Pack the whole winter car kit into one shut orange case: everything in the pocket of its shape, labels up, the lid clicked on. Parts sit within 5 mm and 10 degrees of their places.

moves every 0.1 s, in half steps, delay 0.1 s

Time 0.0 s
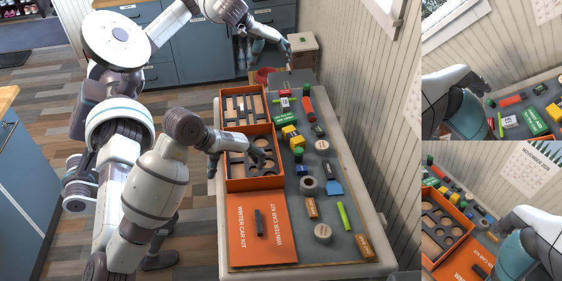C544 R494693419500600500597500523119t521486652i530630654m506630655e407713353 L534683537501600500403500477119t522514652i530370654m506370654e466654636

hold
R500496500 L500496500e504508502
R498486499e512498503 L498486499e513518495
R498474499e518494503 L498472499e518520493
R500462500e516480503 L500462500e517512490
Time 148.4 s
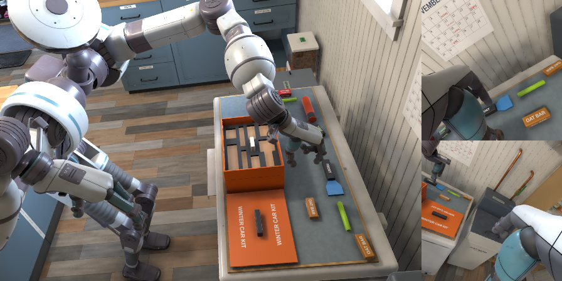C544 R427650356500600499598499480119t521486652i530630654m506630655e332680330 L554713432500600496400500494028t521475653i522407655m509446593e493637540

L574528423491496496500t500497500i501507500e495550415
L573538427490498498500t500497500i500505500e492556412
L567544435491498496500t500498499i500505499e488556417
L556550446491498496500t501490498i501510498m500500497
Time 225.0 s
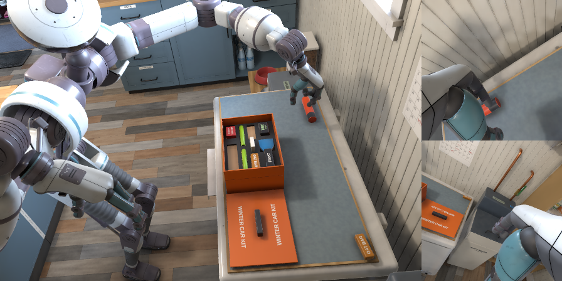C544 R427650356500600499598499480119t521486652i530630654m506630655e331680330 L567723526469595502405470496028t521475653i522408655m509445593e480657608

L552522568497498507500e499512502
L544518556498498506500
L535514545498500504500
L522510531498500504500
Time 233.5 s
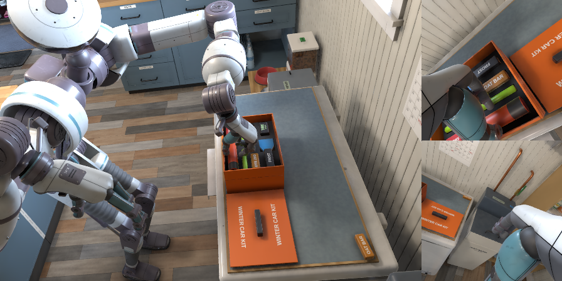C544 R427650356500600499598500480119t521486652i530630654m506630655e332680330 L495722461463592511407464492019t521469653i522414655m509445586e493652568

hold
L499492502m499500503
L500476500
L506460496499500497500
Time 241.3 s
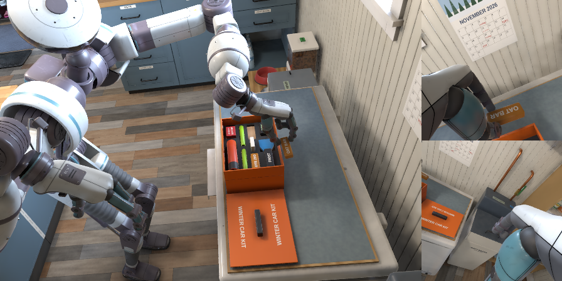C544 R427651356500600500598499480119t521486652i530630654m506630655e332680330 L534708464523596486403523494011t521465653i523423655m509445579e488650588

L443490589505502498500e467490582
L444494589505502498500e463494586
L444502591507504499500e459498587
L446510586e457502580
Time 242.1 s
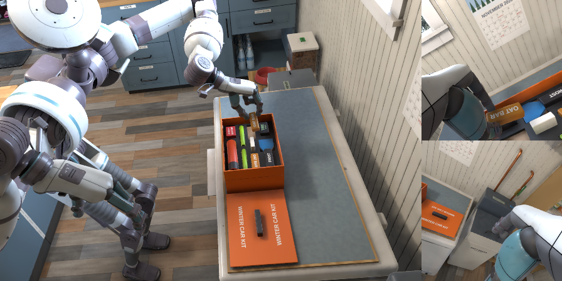C544 R426650357501600500598499480119t521486652i530630654m506630655e332680330 L512711498526596491404526499011t521465653i523423655m509445579e473652618

L496538509t502493499i501506499
L500524500t501496499i500503499m500500501
Lm500500503
L500500500m500501504
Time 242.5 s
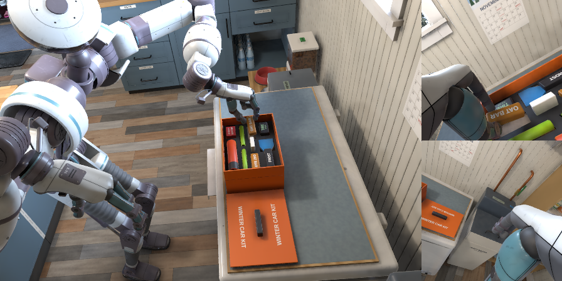C544 R427650356500600499598500480119t521486652i530630654m506630655e332680330 L511718500527596492404527500012t522466653i523422655m509445579e473655619

hold
L499500502497500501500
L499510502494504499500
L498518504491506501500
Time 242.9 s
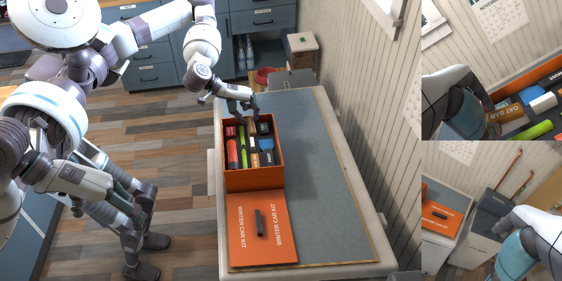C544 R427650356500600499598500480119t521486652i530630654m506630655e332680330 L511718500526596491404526499012t522466653i523422655m509446582e472656620

L498518504493506501500t501495499i501505499m500500501e486506518
L499510502
L495504496
L494502493i500504499
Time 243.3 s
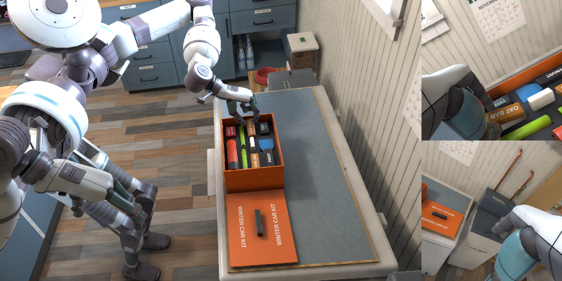C544 R427650357500600499598499480119t521486652i530630654m506630655e332680330 L510721501526596487404526502011t522465653i524422655m509446583e470657622

L498502495501498507500
L504504500500498515500
L508504501500498520500
L510502502498498519500
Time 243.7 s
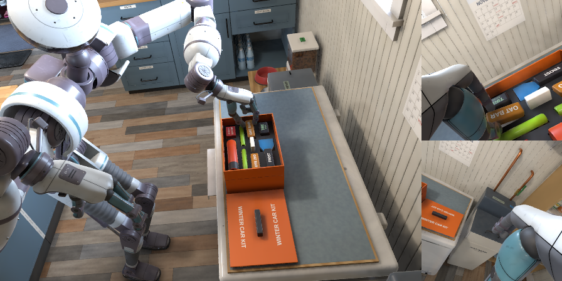C544 R427650356500600499598500480119t521486652i530630654m506630655e332680330 L510722500519597487402519501012t522466653i523422655m509446583e471656622

L506502501499500513500
L504502502500500504500
hold
hold
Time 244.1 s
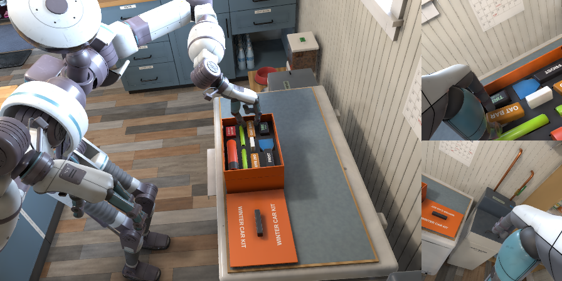C544 R427650356500600499598500480119t521486652i530630654m506630655e332680330 L511723500512598487401512500012t522465653i523422655m509446583e471656622

Lt500497499i500503499
Lt500499500i500501500
Lt500501500i500499500
hold
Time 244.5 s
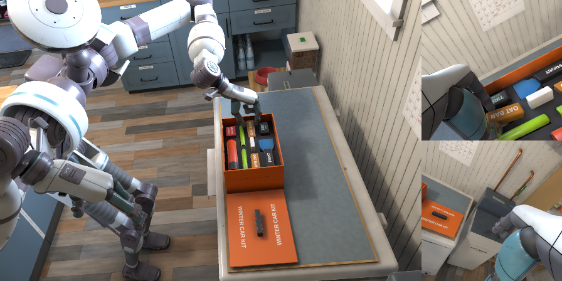C544 R427650356500600499598500480119t521486652i530630654m506630655e332680330 L511723500512598487401512500013t522466653i523421655m509446583e471656622

Lt500501500i500499500
Lt500501500i500499500
Lt500503500i499497500
Lt500504500i499496500
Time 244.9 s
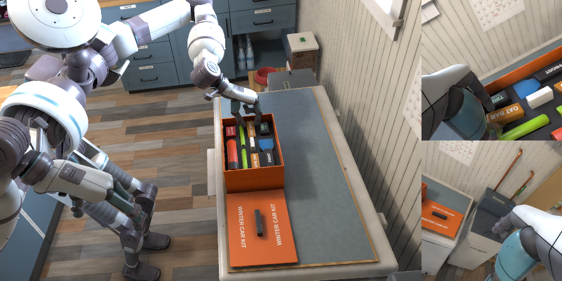C544 R427650356500600499598500480119t521486652i530630654m506630655e332680330 L511723500512598487401512500015t522468653i523419655m509446583e471656622

Lt500503500i499495500m500500503
Lt500501500
hold
Li500499500m500500503
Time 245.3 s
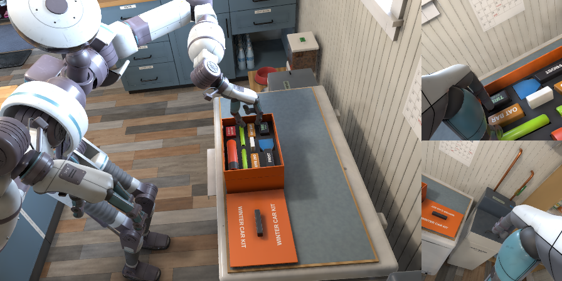C544 R427650356500600499598500480119t521486652i530630654m506630655e332680330 L511723500512598487401512500020t521470653i522414655m509446587e471656622

hold
L500490500m500500503
L500478500m500500503e498482504
L500466500
L498462499m500500503
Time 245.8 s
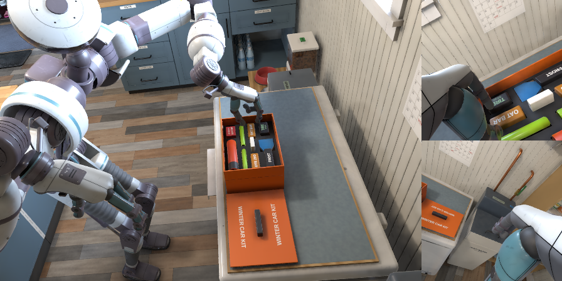C544 R427650356500600499598500480119t521486652i530630654m506630655e332680330 L511719500512598487401512500020t521470653i523414655m509446590e470653622

L498474499m500500503
hold
hold
hold
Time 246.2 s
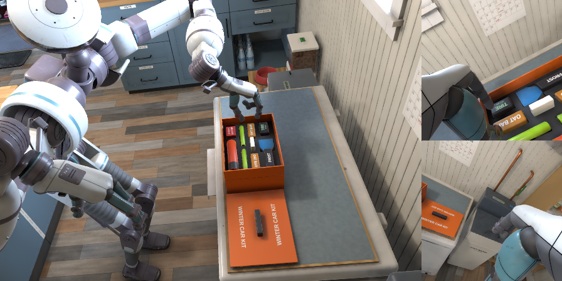C544 R427650356500600499598500480119t521486652i530630654m506630655e332680330 L511715500512598487401512500020t522470653i523414655m509446593e470652622

L500500500t500501501i500498501
Lt500510502i500487502m499498514
Lt500523502i502474502m498488538
Lt500536499i506470500m496448557
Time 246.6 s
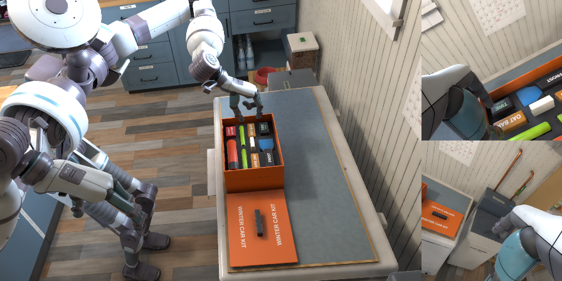C544 R427650356500600499598500480119t521486652i530630654m506630655e332680330 L511715500512598487401512500036t521480655i523401657m508445609e470652622

Lt501530498i510470497m498434546
Lt500522496i508480496m502444522
Li506490498m504470503
Li502497499m503484500
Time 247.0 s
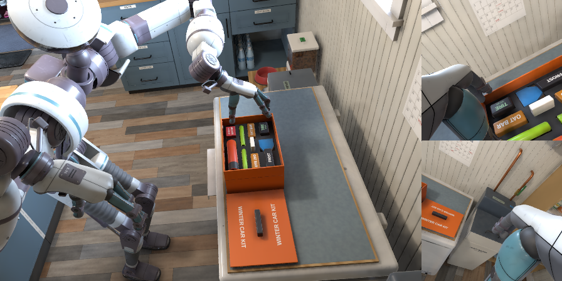C544 R427650356500600499598500480119t521486652i530630654m506630655e332680330 L511715500512598487401512500116t522511652i532372654m508379654e470652622

Lm501491500
Lt500501500
Lt500496501i500503501m500501500
L501498483t500489502i500507501m500505500
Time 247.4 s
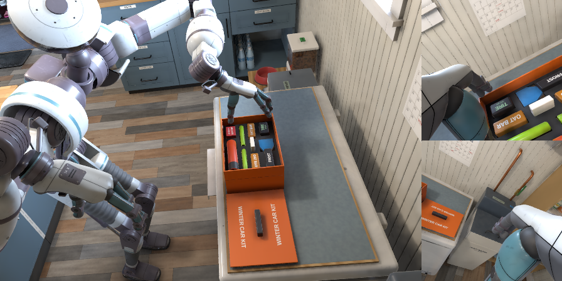C544 R427650356500600499598500480119t521486652i530630654m506630655e332680330 L511715500512598487401512500119t521513652i533371654m509370654e470652622

L499496456502500501500t500486502i500510501m500508500
L498494428504500502500t500487501i500510500m500510500e550486424
L499492410504500502500t500489500i500510500m500511500e556482404
L498488399504500502500t500491500i500510500m500511500e556484394
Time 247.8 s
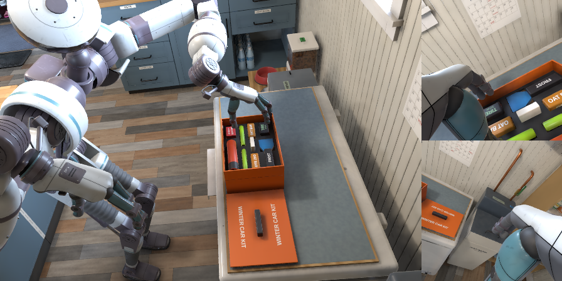C544 R427650356500600499598500480119t521486652i530630654m506630655e332679330 L511714487511599489401511500094t521497654i533384655m509381654e479649608

L496488396503500503500t500490500i500511500m500511500e552488389
L497486394504500502500t500490500i500511500m500511500e546486387
L496490396504500502500t500490500i500511500m500511500e539488384
L497488394504500502500t500492500i501510500m500511500e532492383
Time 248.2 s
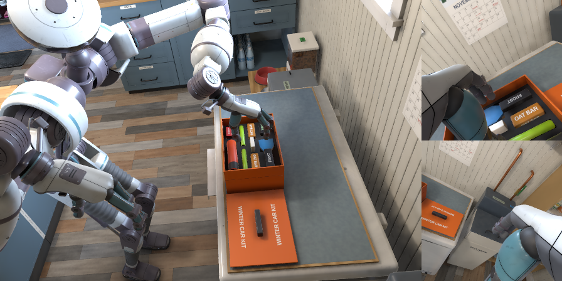C544 R427650356500600499598500480119t521486652i530630654m506630655e331679330 L510712465509599492400509500069t521485654i533397655m509395654e489647584

L497490394504500502500t500492500i501511500m500511500e525492385
L497492394504500502500t500492500i500511500m500512500e519494384
L496492396504500502500t500491500i500511500m500512500e513494388
L496500396503500503500t500491500i500506500m500510500e508500390
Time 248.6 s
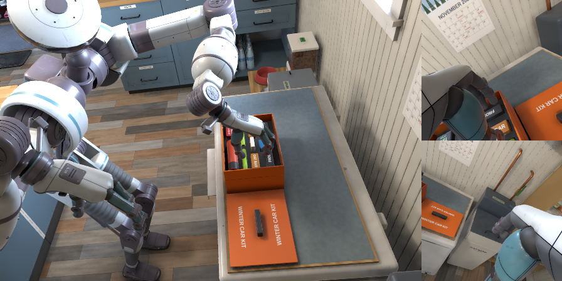C544 R427650356500600499598500480119t521486652i530630654m506630655e332680330 L510710443507600495400507500045t521476654i534411655m509410655e494645560

L497502394502500501500t500497500i500505500m500505500e503500392
L496512398502498501500t500496500m500503500e498508393
L497520401504500502500t500498499i500503499e494516397
L498534408t500499500i500501500e491524405
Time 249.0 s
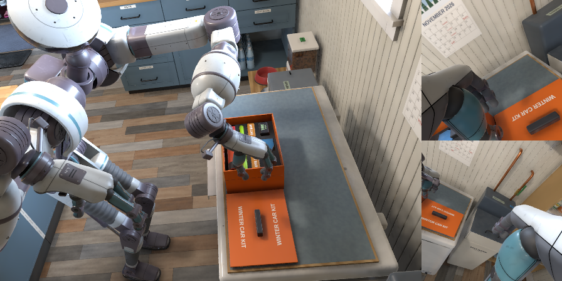C544 R427650356500600499598500480119t521486652i530630654m506630655e332680330 L509712421505600498400505500034t521470654i534416655m509415655e494647536

L498546419502500501500t500499500e488524417
L497560440t500499500
L500562459500500500500
L499564476
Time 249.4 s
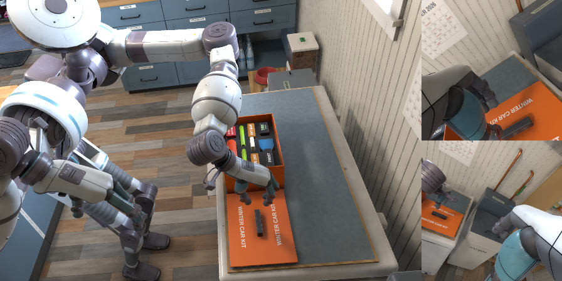C544 R427651356500600499598500480119t521486652i530630654m506630655e331680330 L509724407504600500400504500033t522469653i534416655m509416655e492654521

L500552489e497528486
L501534498
L502514501
hold
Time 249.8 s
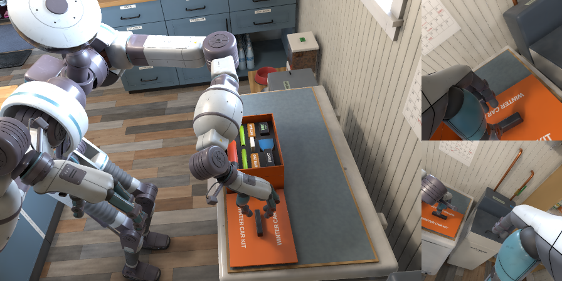C544 R427650356500600499598500480119t521486652i530630654m506630655e332680330 L509731405504600500400504500032t522469653i534416655m509416655e491658519

hold
L500520500
L500540500
L498550499
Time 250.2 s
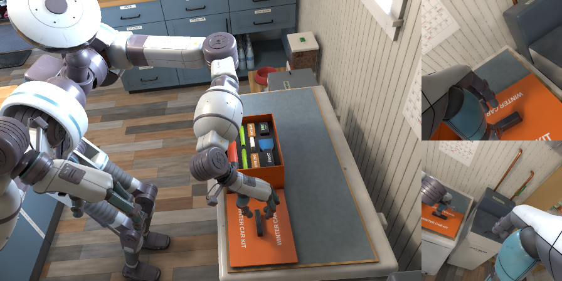C544 R427650356500600499598500480119t521486652i530630654m506630655e332680330 L509735405504600499400504500032t522469653i534416655m509416655e491661519

L500546500e498522495
L499540502e498516495
L498528499e498512495
L498514499
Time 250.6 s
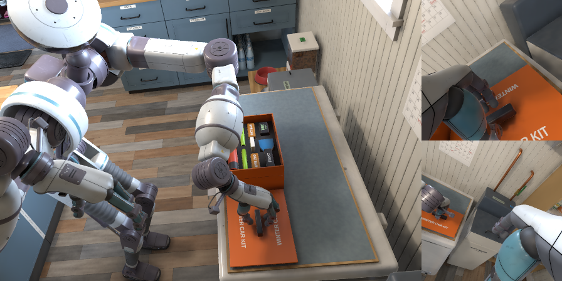C544 R427650356500600499598500480119t521486652i530630654m506630655e332680330 L509743405504600499400504500032t522469653i534416655m509416655e491665518

hold
L500500500500498500500
L500500500
hold
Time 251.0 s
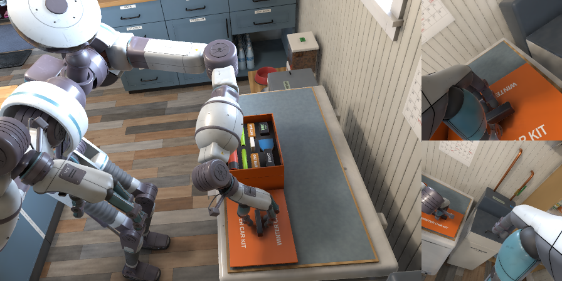C544 R427650356500600499598500480119t521486652i530630654m506630655e332680330 L509744405504600499400504499032t522469653i534416655m509416655e490665518

Lt500498500i500503500m500502500
Lt500495500i500506500m500505500
Li500506500
Lt500495500i500506500m500505500
Lt500496500i500506500m500505500
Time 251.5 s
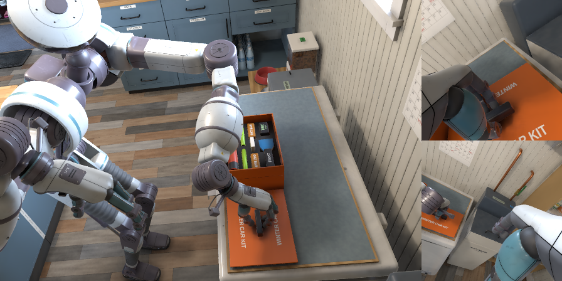C544 R427650356500600499598500480119t521486652i530630654m506630655e332680330 L509744405504600499400504499022t522464653i534422655m509421655e490665518

Lt500496500i500506500m500505500
Lt500496500i500502500m500505500
Lt499500500i500500499m500505500
Lt500496499i499505499m500502499
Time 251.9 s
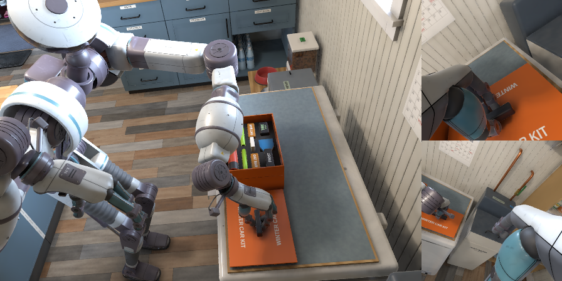C544 R427650356500600499598500480119t521486652i530630654m506630655e332680330 L509744405504600499400504499016t522461654i534425655m509426655e491665518

Lt501486496i498510497m500505497
Lt502476492i498514496m499509495
Lt503473491i498514495m499511495
L500498500
L500486500i497514495
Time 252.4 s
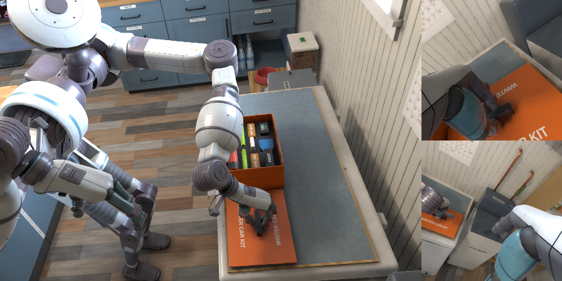C544 R427650356500600499598500480119t521486652i530630654m506630655e332680330 L509744405504600499400504499012t522460653i534428655m509427654e491665518

L500470500
L500448500
L500430500e503460508
L499412502e502448505
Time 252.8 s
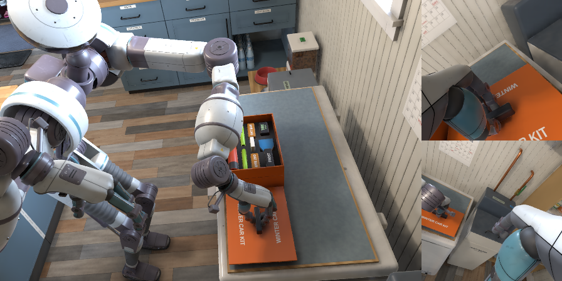C544 R427650356500600499598500480119t521486652i530630654m506630655e332680330 L509737405504600499400504499012t521460653i534427655m509427654e491660519

L499400502e501442507
L498394499e499442506
L499394502e499444508
L499396506e498442514
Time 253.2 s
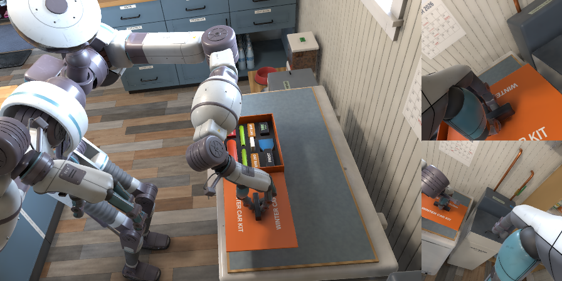C544 R427650356500600499598500480119t521486652i530630654m506630655e331680330 L509716405505600499400505499012t521460653i534427655m509427654e491648520

L501404518e499448522
L501418539e503454543
L501436564500500500500e507462564
L501454583e510476583
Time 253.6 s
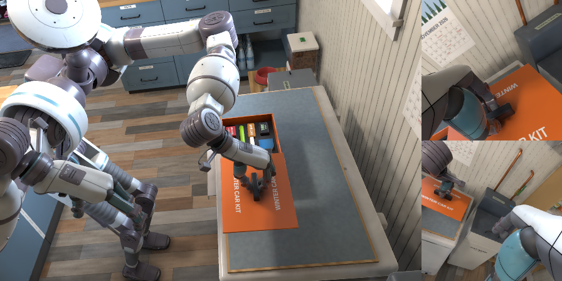C544 R427651356500600500598500480119t521486652i530630654m506630655e331680330 L509697411505600499400505499012t521460653i534427655m509427654e492638529

L502472597500500500500e510486593
L504486604e508492603
L503496606500500500500e504500602
L503504606e500504602
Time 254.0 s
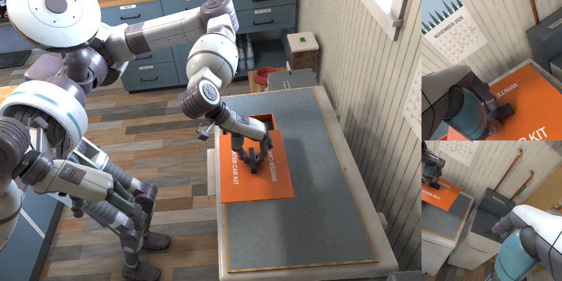C544 R427651356500600500598500480119t521486652i530630654m506630655e332680330 L509692432505600498400505499012t521460653i534427655m509427654e493637550

L503508606e495502604
L503512606e490506605
L501518605e486512603
L503522599500500500500e483518601
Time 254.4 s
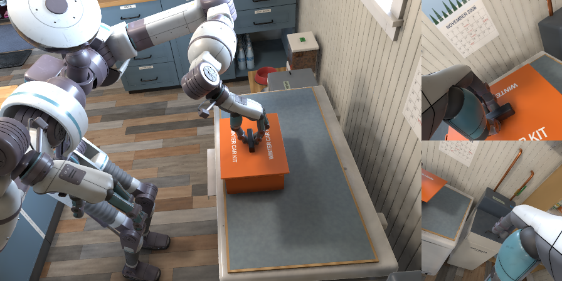C544 R427650356501600500598499480119t521486652i530630654m506630655e331680330 L509694454505600498400505499012t521460653i534427655m509427654e491638573

L502530592e480518594
L501538574
L500542552
L499544528
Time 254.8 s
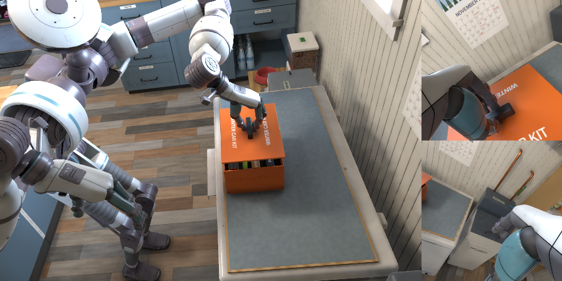C544 R427650357501600500598499480119t521486652i530630654m506630655e332680330 L509701472506600497400506499012t521460653i534427655m509427654e487644589

L501536509
L502520501
L500506500
hold
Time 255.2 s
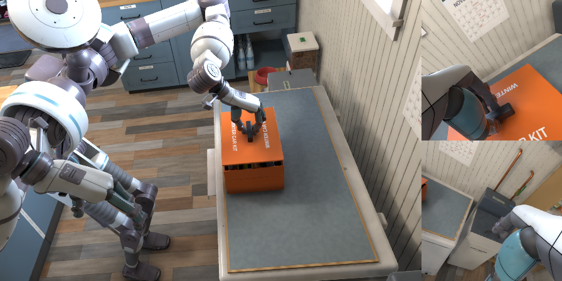C544 R427651356500600500598500480119t521486652i530630654m506630655e332680330 L510708474505600498400505499012t521460653i534427655m509427654e487647591

hold
hold
hold
L501512498498498499500e501504498
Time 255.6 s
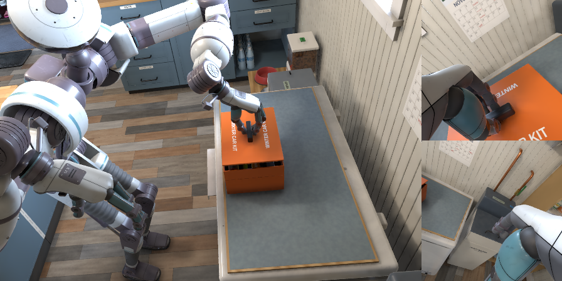C544 R427650356500600499598500480119t521486652i530630654m506630655e332680330 L509708474505600498400505499012t521460653i534427655m509427654e487647591

L501526498498496499500e502508494
L501526498
L500514500
L496504505
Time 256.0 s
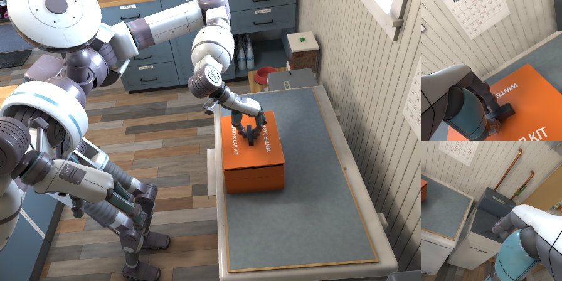C544 R427650356500600499598500480119t521486652i530630654m506630655e331680330 L510713474506600497400506497012t521460653i534427655m509427654e488649590

L493500506
L496502505
L500506500502500501500
L501508498
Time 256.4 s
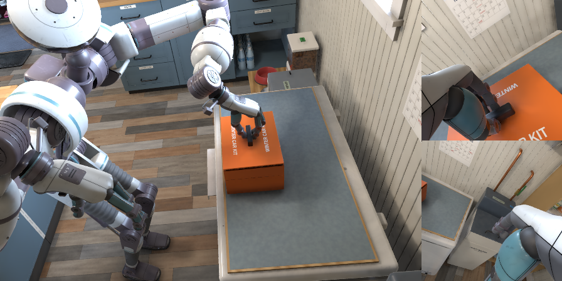C544 R427650356500600499598500480119t521486652i530630654m506630655e331680330 L509714475506600498400505498012t521459653i534427655m509426654e488649590

L503508499
hold
L500504500
hold
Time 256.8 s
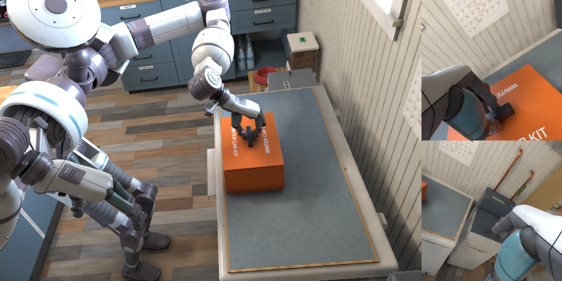C544 R427650356500600499598500480119t521486652i530630654m506630655e331680330 L509714474505600498400505497012t521459653i534427655m509426654e488650590

hold
L500514500
L500524500
L500534500501500503500
L502544501
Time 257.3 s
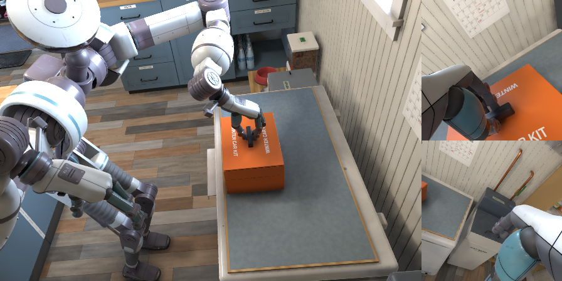C544 R426650357501600499598499480119t521486652i530630654m506630655e331680330 L509715474506600498400506497012t521459653i533427655m509426654e488651590

L502550501e502518494
L502550501
L502552501
L502550501
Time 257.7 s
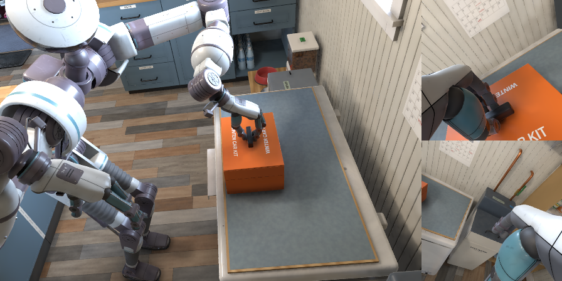C544 R425650357501600499598499480119t521486652i530630654m506630655e331680330 L509715474506600497400506497012t521458653i533427655m509426653e488651590

L502536501
L502522501
L502510501
L502498501
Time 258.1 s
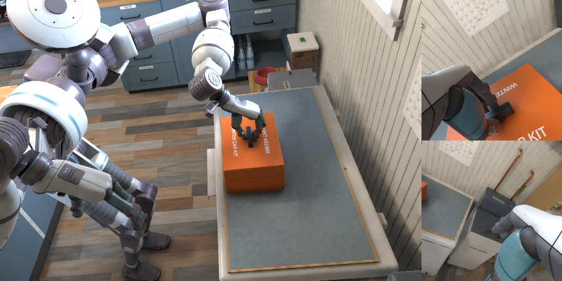C544 R426651356500600499598500480119t521486652i530630654m506630655e332680330 L509715474505600498400505497012t521459653i533427655m509426654e488651590

L500494500
L500490500
L500490500
hold
hold
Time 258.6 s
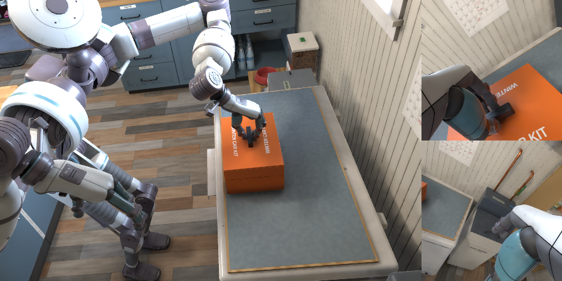C544 R427650356500600499598500480119t521486652i530630654m506630655e332680330 L509715474504600498400504498012t521459653i534427655m509426654e488650590

hold
hold
L500498500t501487496i499507497m500506497e499490502
Lt500499500i500501500m500501500e499490502
L498484499t500501500i500499500m500499500
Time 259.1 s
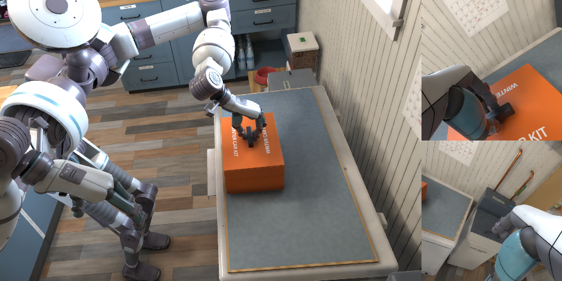C544 R427650356500600499598500480119t521486652i530630654m506630655e331680330 L510715474505600498400505498014t521460653i534427655m509426654e488649590

L497468501
L497448501t500500499i500499500m500499500
L493438501t500501500i500499500m500499500
L479430504t500505500i500493500m500495500e494460504
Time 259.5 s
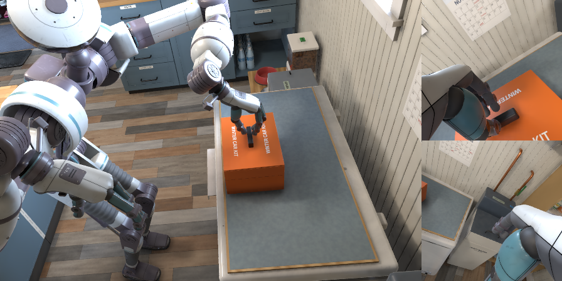C544 R427650356500600499598500480119t521486652i530630654m506630655e331680330 L509705474505600498400505497016t521461653i534425655m509425655e487645590

L462428508t500508500i500491499m500492500e492456503
L440436513t500510500i500489499m500489500e491458505
L424452515t500511500i500489500m500488500e494466504
L419470517t500511500i500489500m500488500e493474501
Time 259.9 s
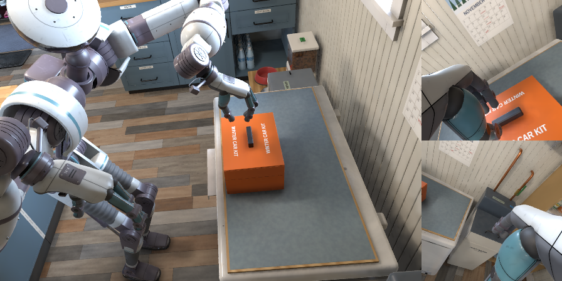C544 R427651356500600500598500480119t521486652i530630654m506630655e331680330 L497691477505600498400505497037t521471653i534414655m509413655e485636592

L426478516t500511500i500489500m500489500e495476496
L438486513t500507500e493464495
L451488507e490450493
L472494503e492462494
